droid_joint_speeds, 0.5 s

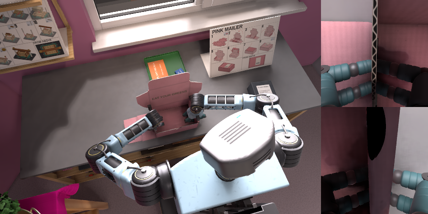R joints 55 28 -89 93 -123 79 -22, 407 -84 779, 1 -5 -100, 2 -100 5, 3, tips 19 -10 105, 19 10 106, -19 9 106, -19 -10 105. L joints 46 43 -83 105 -140 71 -21, 429 151 779, 24 0 -97, 1 -100 0, 0, tips 19 5 107, 19 -7 105, -19 -7 107, -19 6 107. Torso joints 740. Base. Camera -7 205 1956, 41 -9 -91, -24 -97 -1

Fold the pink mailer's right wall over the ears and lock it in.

[0.00, 0.00, 0.00, 0.01, 0.00, 0.01, 0.01, 0.90, 0.000, -0.017, 0.006, 0.000, 0.031, 0.017, 0.000, 0.032, 0.019, 0.000, -0.029, 0.015, 0.00, 0.00, 0.00, 0.00, 0.00, 0.00, 0.00, 1.00, 0.000, 0.000, 0.000, 0.000, 0.000, 0.000, 0.000, 0.000, 0.000, 0.000, 0.000, 0.000, -0.001, 0.000, 0.000, 0.000]
